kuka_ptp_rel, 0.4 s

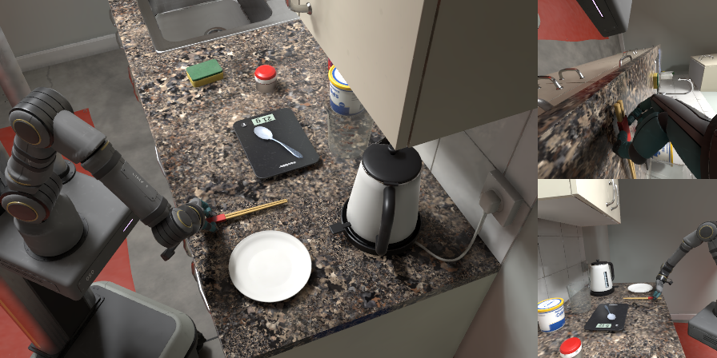R joints -18 19 -16 120 -117 -66 -3, 399 170 12, 41 41 -82, -70 71 0, 6, tips 15 25 91, 15 51 92, 5 37 54. Torso joints 532. Camera 873 -454 1055, -30 58 -76, 91 42 -4

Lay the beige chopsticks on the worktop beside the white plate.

PTP_REL {A1 0.09, A2 1.44, A3 0.21, A4 -0.81, A5 -0.44, A6 -0.24, A7 -0.97}
GRIP(8.0)
SET_thumb({thumb_x -0.1, thumb_y -4.3, thumb_z 1.2})
SET_index({index_x -0.6, index_y 5.0, index_z 1.9})
SET_middle({middle_x 0.0, middle_y 1.1, middle_z -0.7})
